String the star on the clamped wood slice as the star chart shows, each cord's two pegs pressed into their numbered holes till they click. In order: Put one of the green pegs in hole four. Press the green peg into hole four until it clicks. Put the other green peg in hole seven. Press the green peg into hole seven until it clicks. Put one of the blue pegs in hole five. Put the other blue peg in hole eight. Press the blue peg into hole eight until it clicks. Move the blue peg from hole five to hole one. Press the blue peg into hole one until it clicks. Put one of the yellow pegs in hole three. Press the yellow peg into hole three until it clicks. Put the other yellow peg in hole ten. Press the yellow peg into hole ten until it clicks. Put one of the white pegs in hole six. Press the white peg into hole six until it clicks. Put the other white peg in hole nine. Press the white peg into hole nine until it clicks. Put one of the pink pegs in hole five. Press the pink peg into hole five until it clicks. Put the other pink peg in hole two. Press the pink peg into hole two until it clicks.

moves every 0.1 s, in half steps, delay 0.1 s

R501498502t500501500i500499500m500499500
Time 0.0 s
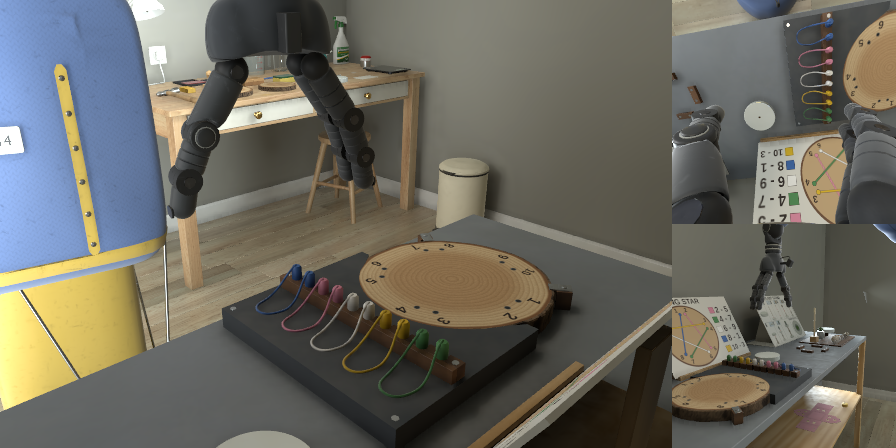C522 R484547384500600500587500550152t500408677i515590678m485590678e375442375

R498498501t500509500i500491500m500491500
R496498500t500512500i500488500m500488500
R494498500t500511499i500489499m500489499
Rt500508499i500490499m500490499
R501498502t500507500i500489500m500489500
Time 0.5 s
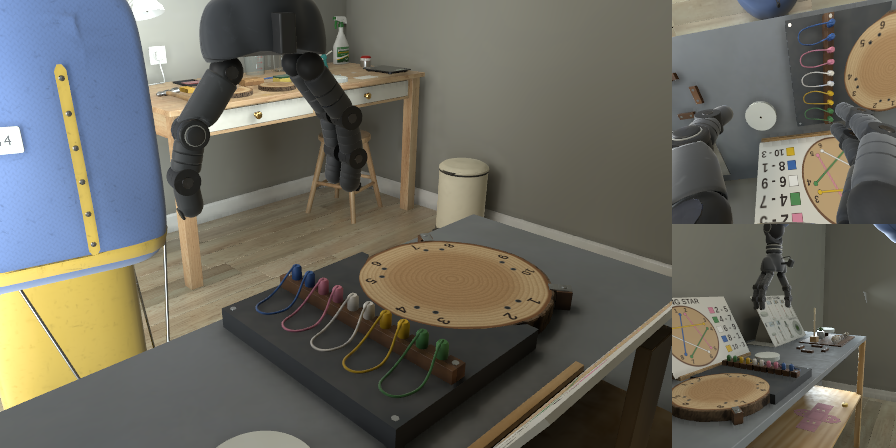C522 R483547384500600500587500550131t500422676i515576678m485576678e374442375

Rt500506500i500488500m500488500
Rt500506500i500488500m500488500
Rt500507500i500488500m500488500
Rt500508500i500488500m500488500
R500496506t500508500i500488500m500488500
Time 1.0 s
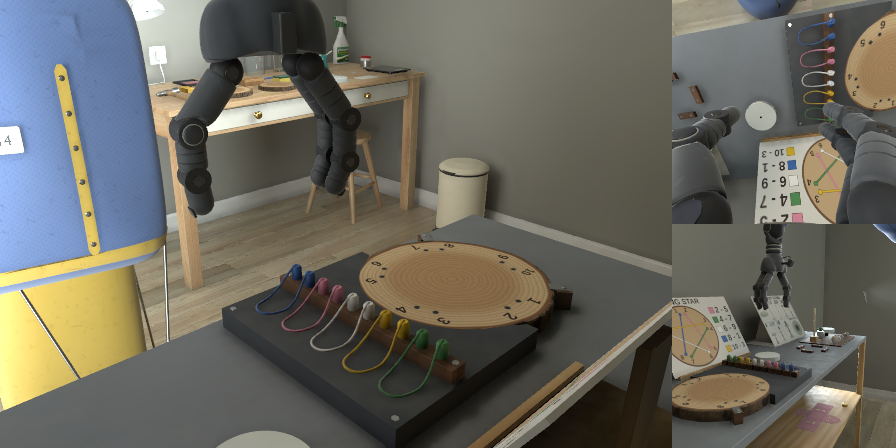C522 R483547384500600500587500550103t500432677i515558678m485558678e374442375

Rt500509500i500488500m500488500
Rt500509500i500488500m500488500
Rt500510500i500488500m500488500
Rt500510500i500488500m500488500
Rt500510500i500488500m500488500
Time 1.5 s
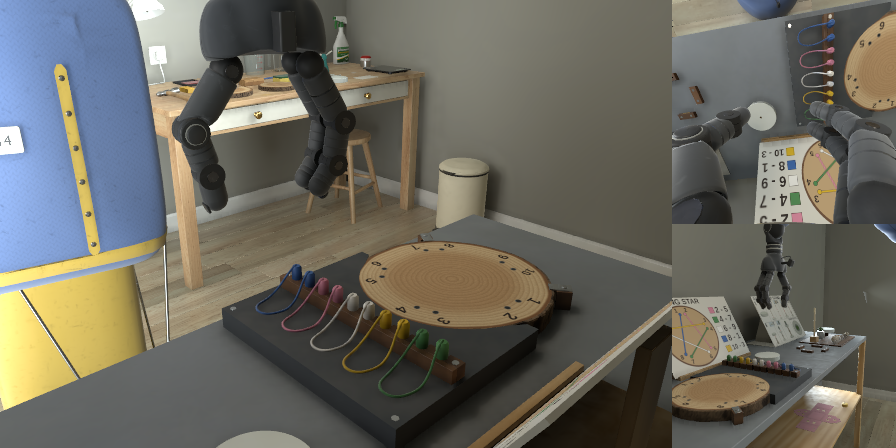C522 R483546384500600500587500550074t500445677i515542678m485542678e374442375

Rt500511500i500488500m500488500 B500500504
Rt500512500i500488500m500488500 B500500514
Rt500512500i500488500m500488500 B500500527
Rt500512500i500495500m500495500 B500500540
Rt500512500i500495500m500495500 B500500552
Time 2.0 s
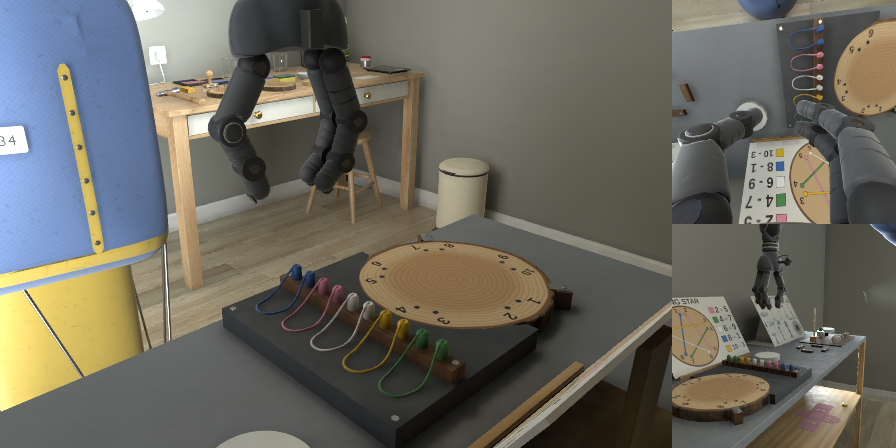C522 R490546391500600500584500555040t500462677i515524678m485524678e380442375

Rt500513500i500496500m500496500 B500500562
Rt500505500i500499500m500499500 B500500568
Rt500506498i500493498m500493498 B500500571
Rt500504500i500499500m500499500 B500500574
Rt500507498i500495499m500495499 B500500573
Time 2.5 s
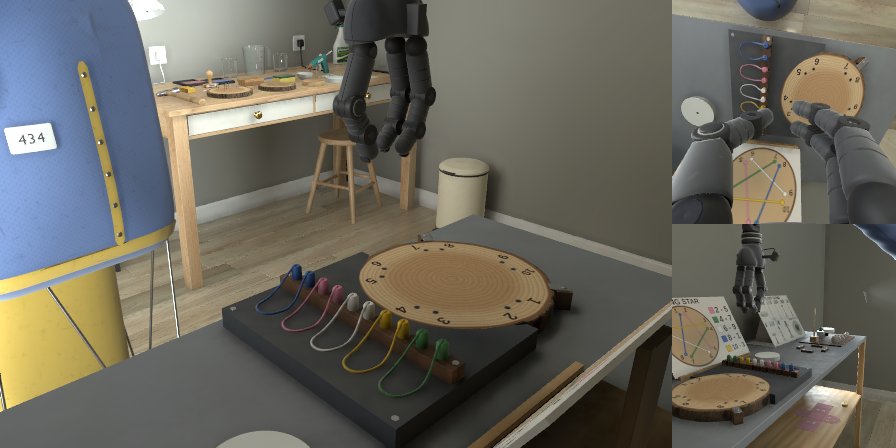C522 R515546426500600500568500574021t500475676i515519677m485519677e410442383

Rt500514495i500490497m500490497 B500500567
Rt500502500i500499500m500499500 B500500560
Rt500497502i500504501m500504501 B500500550
R499498503 B500500539
B500500526
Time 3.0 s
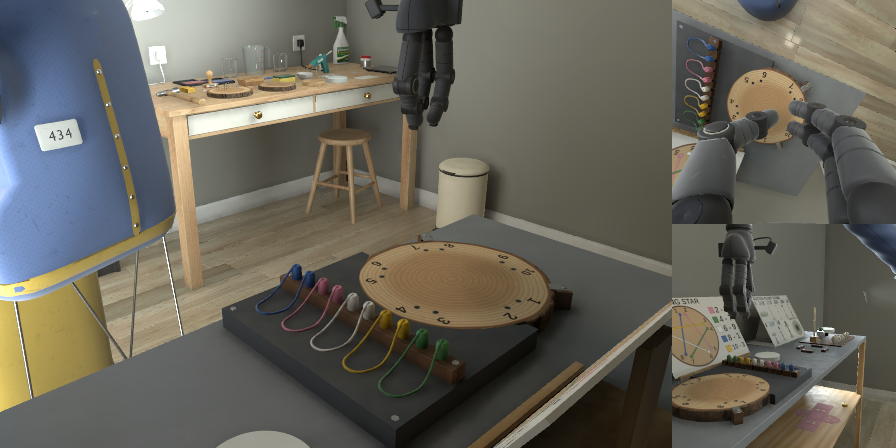C522 R530546463499600500549500587013t500481676i515517677m485517677e439442398

B500500512
hold
hold
R497502482
R498508460500502500500
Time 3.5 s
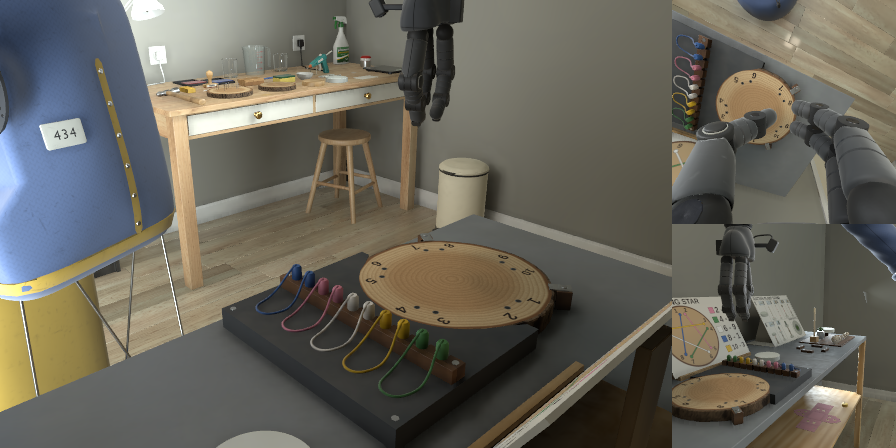C522 R531547467500600500546500589018t500479676i515519678m485519678e444442400

R498514430500504500500
R498518409500504500500e480516439
R497522394502506499500e473516433
R496524386e470518430
R497524382500504500500e470520432
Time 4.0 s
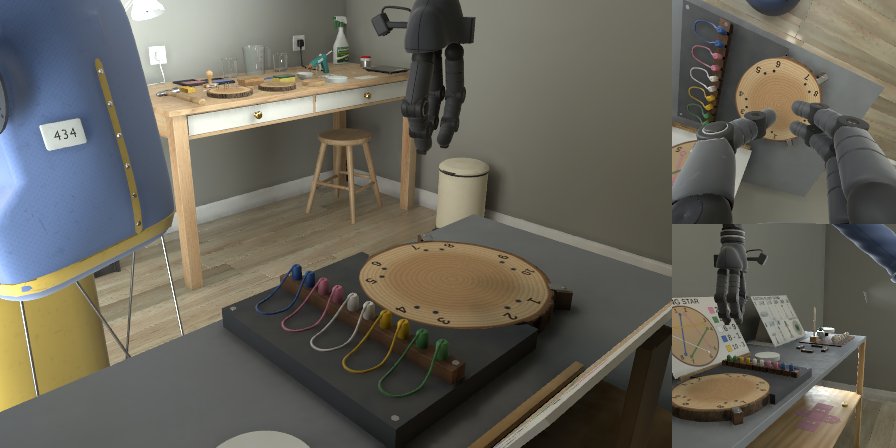C522 R531553441500600501550499587018t500479676i515519678m485519678e437446383

R497524384500506500500e472522436
R496524386500506500500e471524440
R495526384500504500500e473524444
R496528386499504498500e474524448
R496530386499506498500e475528450
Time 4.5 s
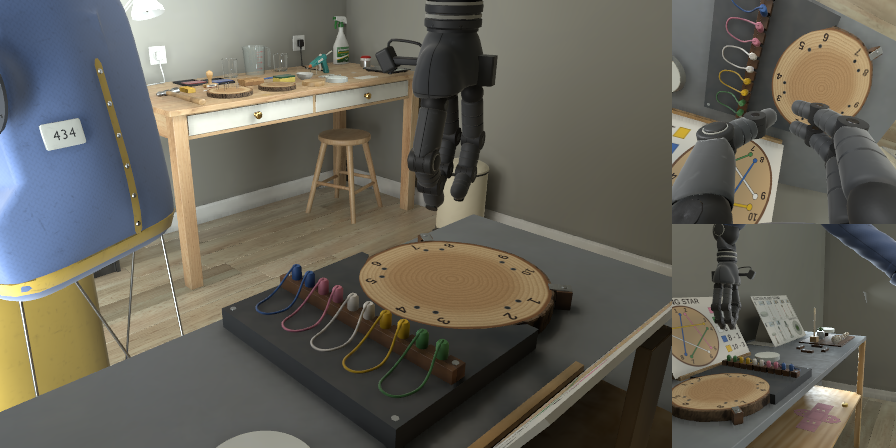C522 R530561408500600503554498584018t500479676i515519678m485519678e428452366

R497538388e480532452
R498546396500504500500e488536455
R498562420500506500500e497542458
R497576452e506548464
R499564481497504499500e511540477
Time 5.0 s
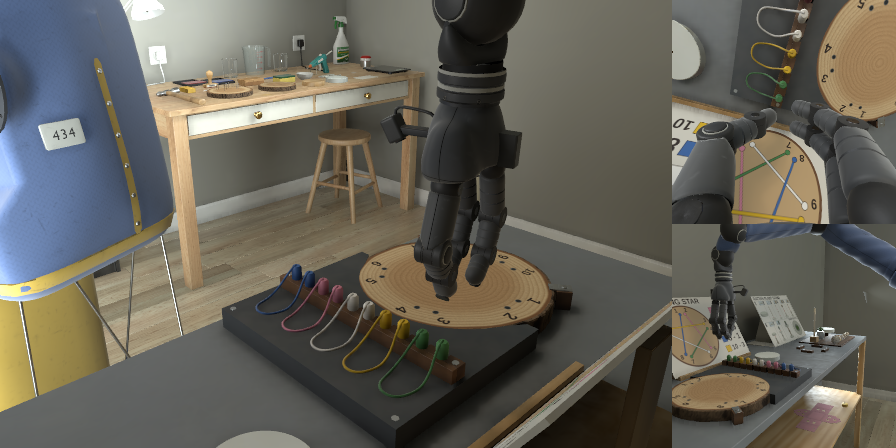C522 R529576383500600504557497582018t500479676i515519678m485519678e425462355

R499546496
R499520503
R497504503
hold
hold
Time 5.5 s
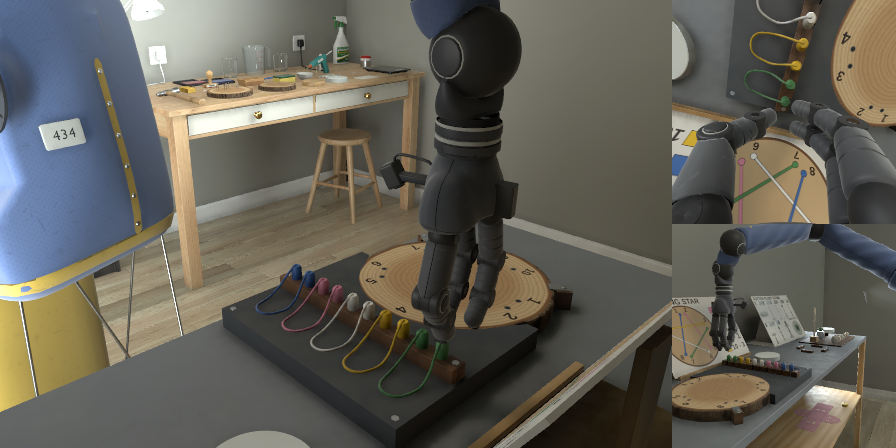C522 R529583383500600503558497581018t500479676i515519678m485519678e425465353

hold
hold
R501498504
R502496506
hold
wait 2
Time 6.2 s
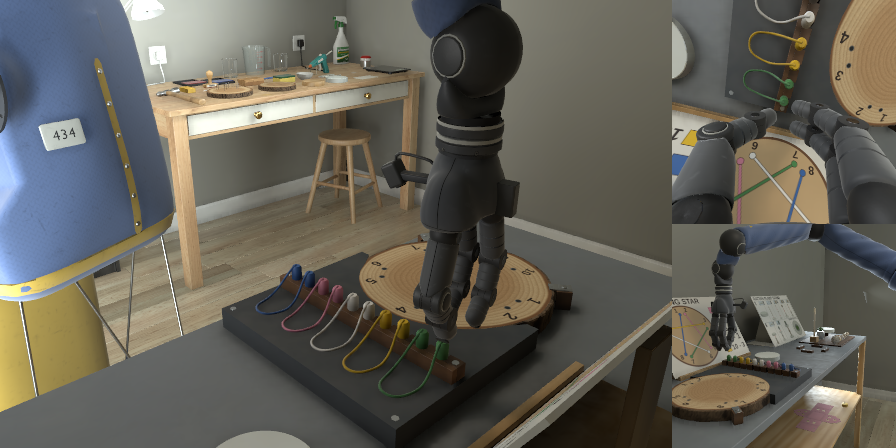C522 R529583383500600503558497581018t500479676i515519678m485519678e426465353

R499508503
R497518503
R497524503
R497522503
R498522505
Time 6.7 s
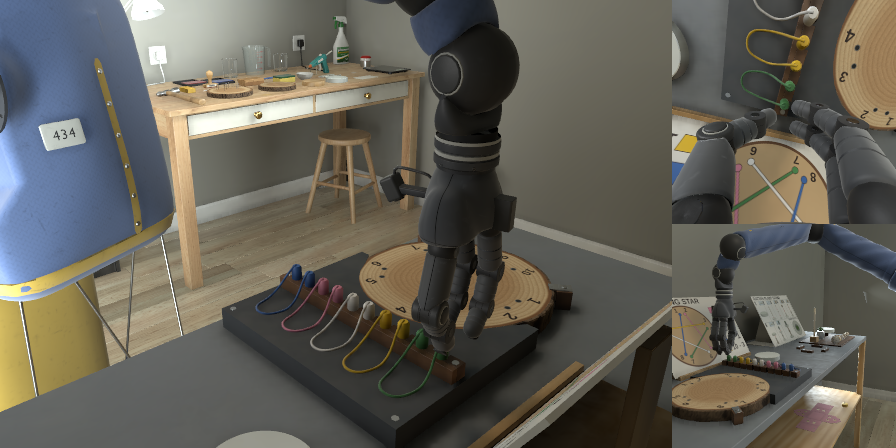C522 R529588383500600503558497581018t500479676i515519678m485519678e427468352

R500518504t500504500i500497500m500497500
R499514503i500496500m500496500
R499510503t500505500i500496500m500496500
Rt500505500i500496500m500496500
Rt500505500i500496500m500496500
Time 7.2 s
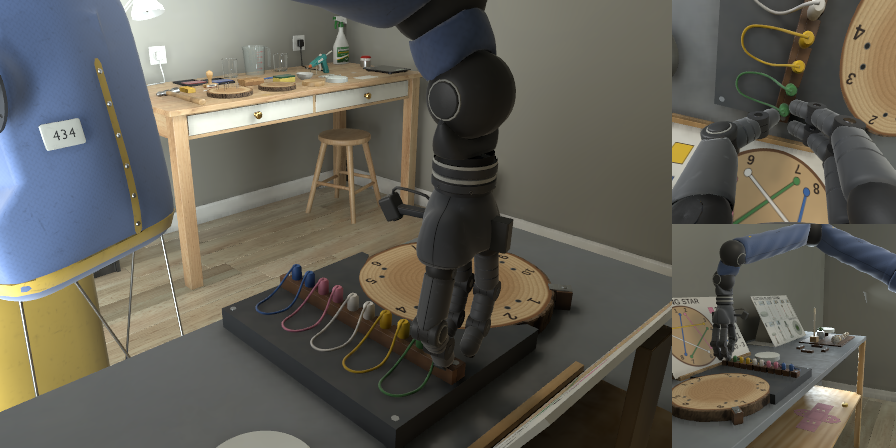C522 R529592383500600503558497581010t500483676i515516678m485516678e428471351

Rt500499500i500501500m500496500
R499498503t500499500i500501500m500496500
Rm500496501
Rm500496500
Rm500495500
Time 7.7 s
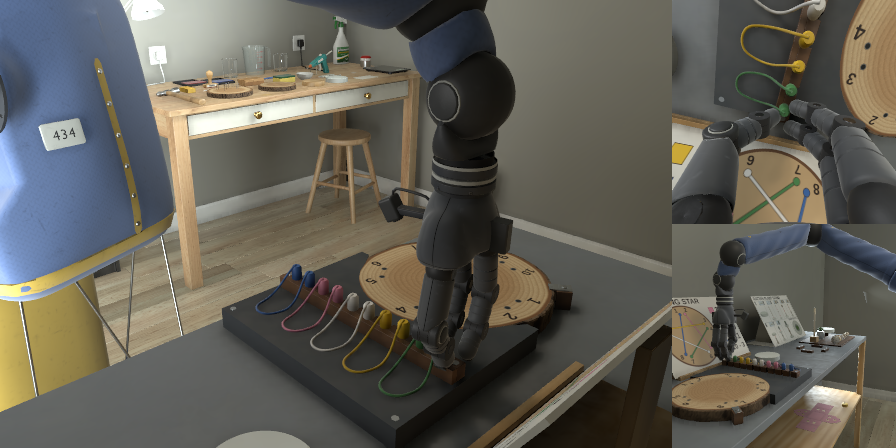C522 R529592383500600503558497581007t500484677i515516678m485510678e428471351

Rm500494500
Rm500495500
Rt500506498i500496498m500497498
Rt500515494i500488496m500491495
Rt500524489i500481493m500484491
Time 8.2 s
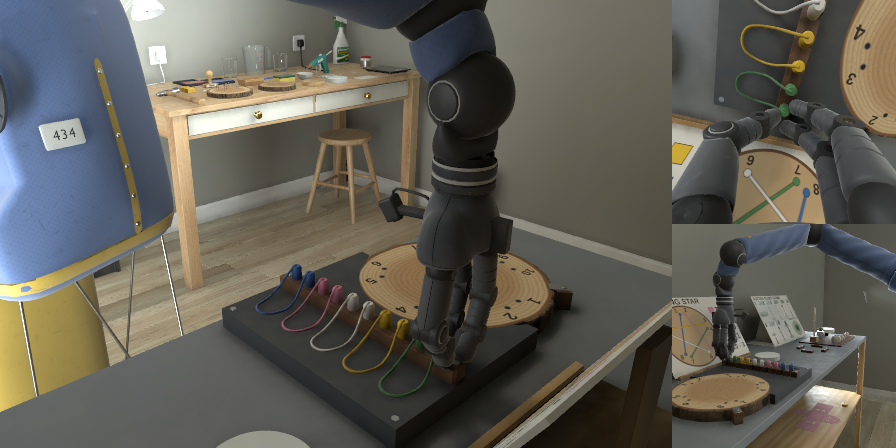C522 R529592383500600503558497581000t500487676i515515678m485503677e428471351

Rt500523488i500479492m500484492
R499496503t500522488i500479491
R499490503i500478491e499496503
R499480503e497492503
R501464504e496486506
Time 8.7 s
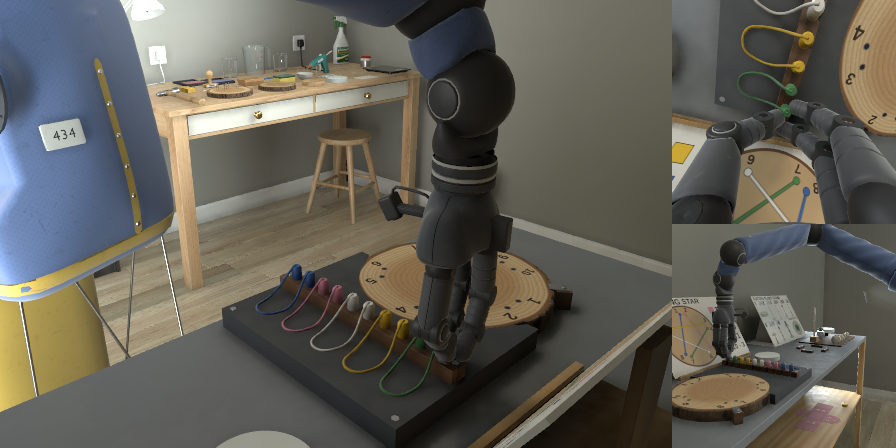C522 R529591383500600503558497581000t500490675i515516678m485499675e427469351

R505450509500502500500e498482511
R520448537502510499500e515486522
R533456571504518499500e530494529
R512476596506530498500e523506515
R479496610507538497500e505518490
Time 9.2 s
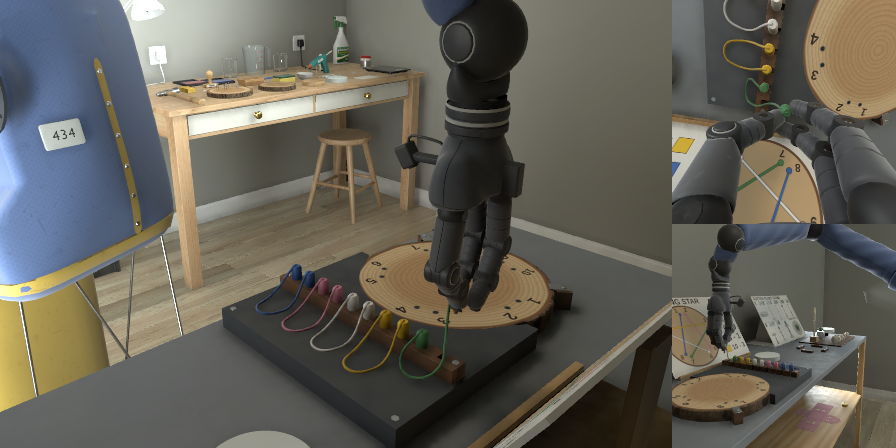C522 R533580397502600506569494572000t500490675i515516678m485499675e430466356

R460514605509542497500e497530474
R457528591509542497500
R470540558507534497500
R488542524505522496500
R498526507504512499500
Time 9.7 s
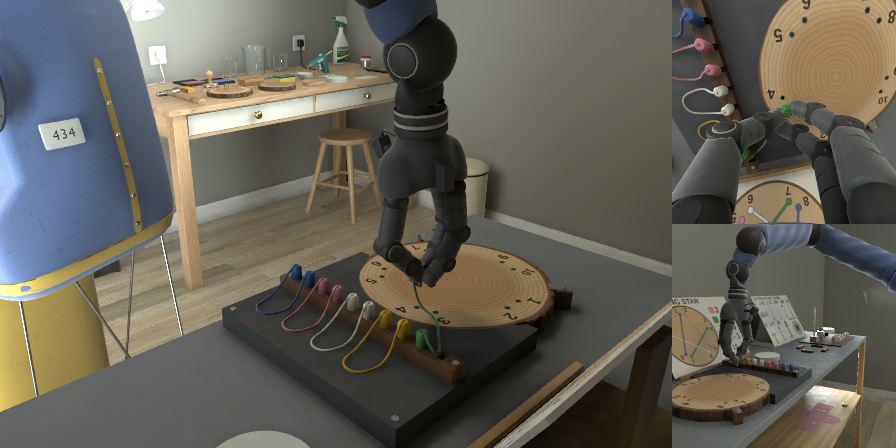C522 R526588416509599509588488545000t500490675i515516678m485499675e430474350

R499508503
R499498503
hold
hold
hold
hold
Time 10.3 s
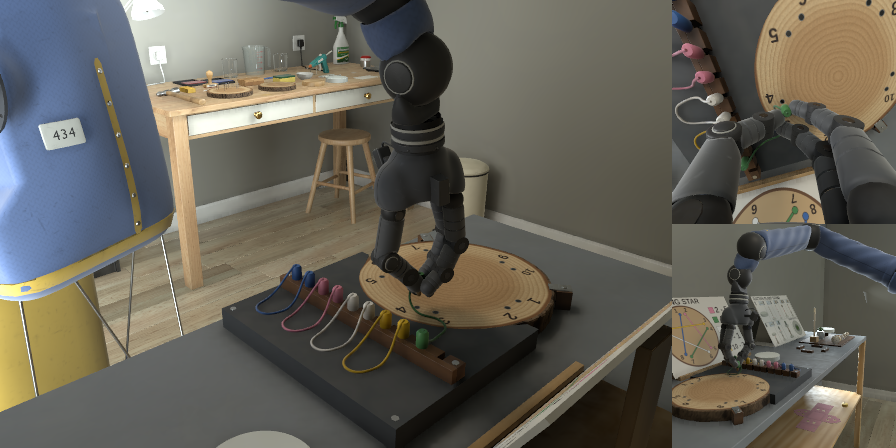C522 R526590416508599510589488543000t500490675i515516678m485499675e430475349

R498498501
hold
hold
hold
R500508504502500499500
R498518507504500499500
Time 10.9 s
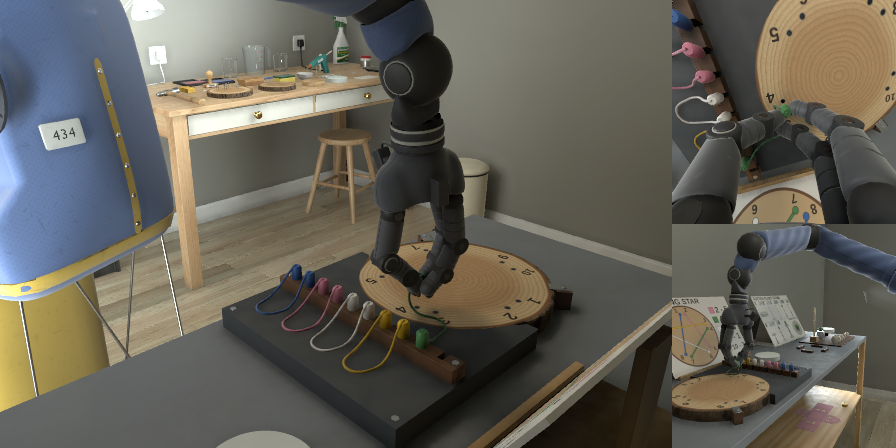C522 R525590416509599511589487543000t500490675i515516678m485499675e430476349

R498520505
R499516503e503510497
R499510503
R500506504
hold
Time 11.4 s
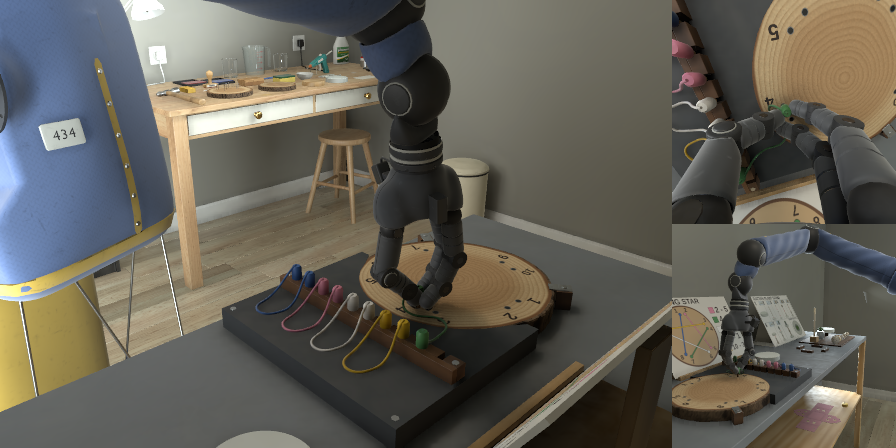C522 R525595416509599512589487543000t500490675i515516678m485499675e430479348

R499500503
hold
R499500503
hold
R499502503
R499504503
R499506503
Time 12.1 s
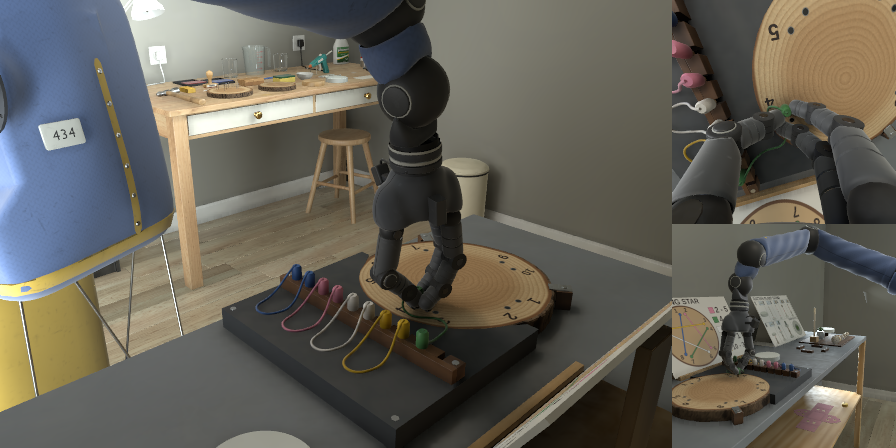C522 R525595416509599512589486543000t500490675i515516678m485499675e431479348

R501506502
R501504502
hold
hold
R499500503t500518491i500480492m500490495
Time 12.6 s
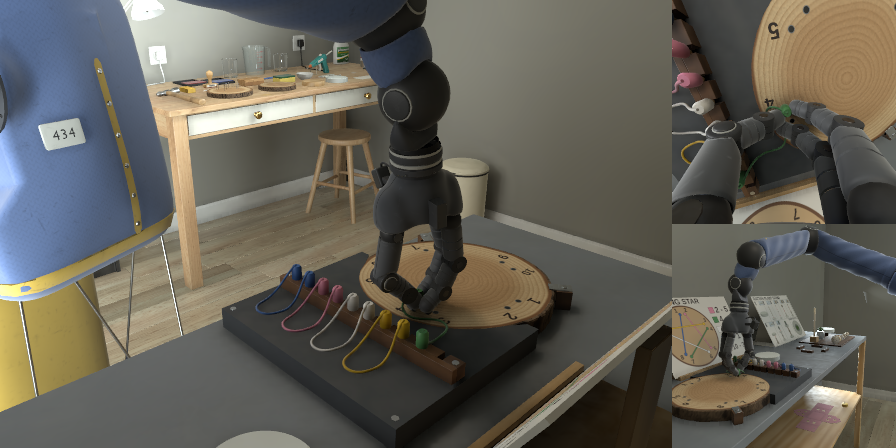C522 R525596416509599512589486543000t500490674i515516678m485499675e431479348

Rt500507496i500490495m500502499
R501498502t500494501i500500499m500516502
Rt500489502i500504500m500516502
Rt500488502i500504500m500517503
R499494503499500498500t500491502i500504500
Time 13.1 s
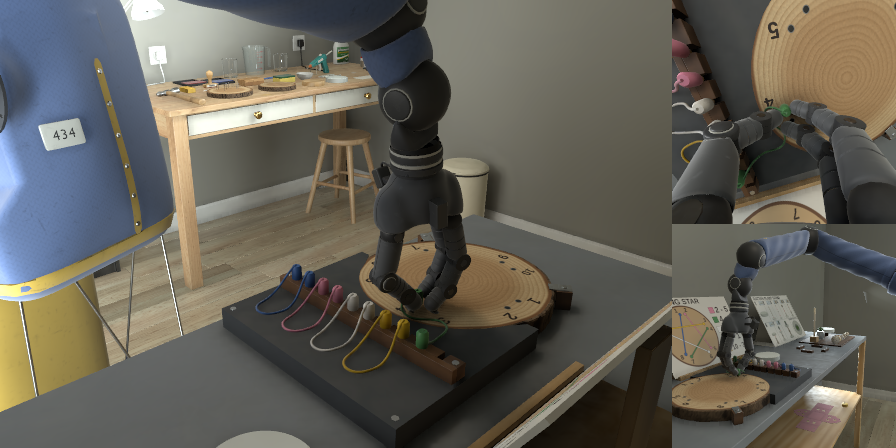C522 R526596416509599512589487543009t500483676i515518678m485512677e431480348

R497484503499500492500t500497501i500501500
R493474503498500484500
R485474495497502482500t500501500
R481480488499502485500
R482490485499500492500e466500477
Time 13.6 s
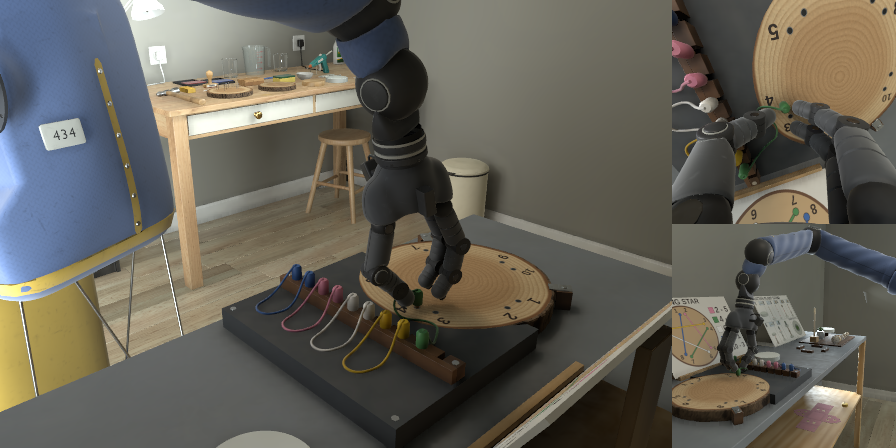C522 R524591415520597511587477543019t500478677i515520678m485519678e422478342

R488498490
R495502498
R498504501
R499506503
R499506503
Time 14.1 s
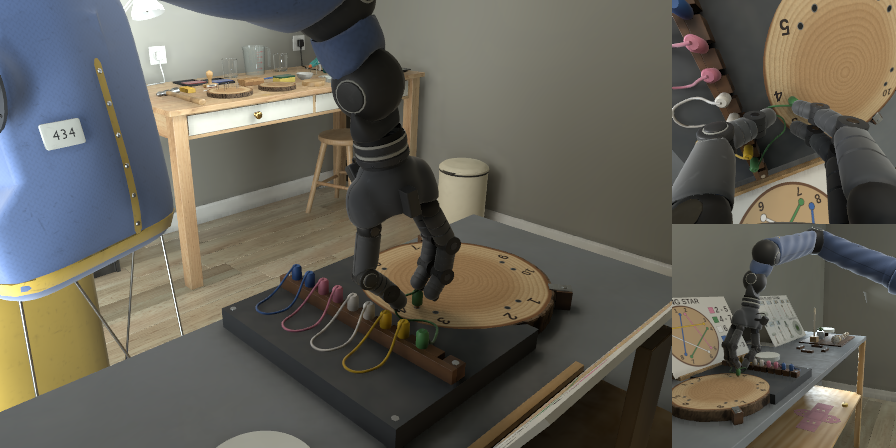C522 R522592413522597511587475543019t500478677i515520678m485519678e420478340

R501508502
R501510502
R499512503i500501501
R499514503
R499516503i500501502
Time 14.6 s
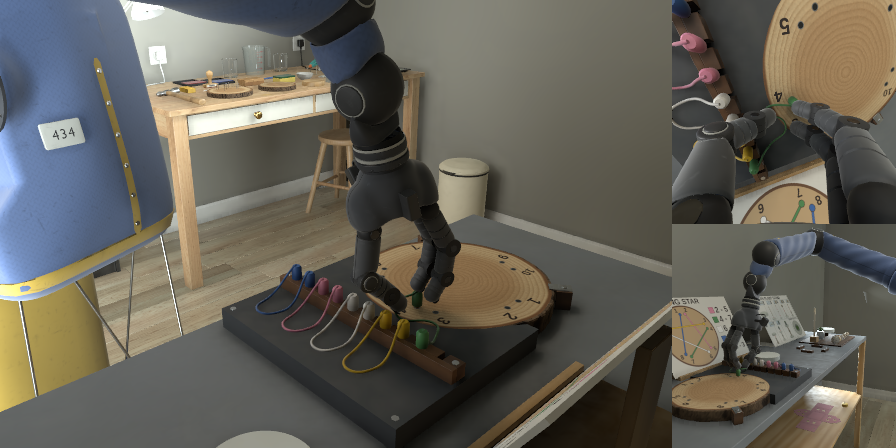C522 R522592413523597511587475543019t500478677i515519677m485519678e420479340

R499512503
R498510501
hold
hold
R498484501
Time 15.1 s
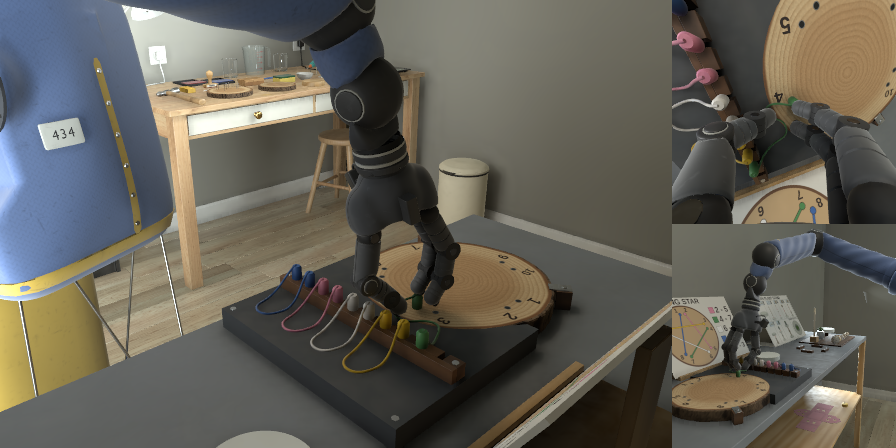C522 R522593413523597511587474543019t500478677i515519677m485519678e420480340

R498460494497500503500i500502503e493476509
R502442465495500508500i500500501e488462513
R503438433493500515500i500499499e488462515
R504460409494500517500e493474511
R506488402492500518500e506488511
